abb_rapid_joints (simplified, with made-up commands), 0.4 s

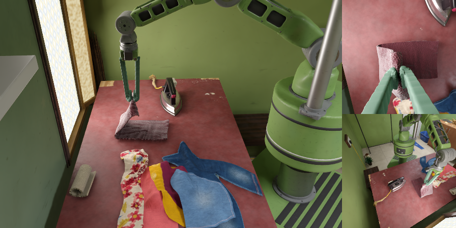R joints -35 55 60 0 64 81, 664 423 962, 0 0 -100, -72 -70 0, 2. Torso joints 20. Camera -276 1202 1638, 57 -62 -54, -74 -67 -1
MoveAbsJ [-35.4,55.2,60.2,0.0,64.4,81.3], v10, fine, tool0;
g_MoveTo 2.2;
Set_torso [20.1];

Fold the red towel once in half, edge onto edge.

MoveAbsJ [-34.9,49.0,76.8,0.0,54.0,85.9], v200, fine, tool0;
g_MoveTo 0.4;
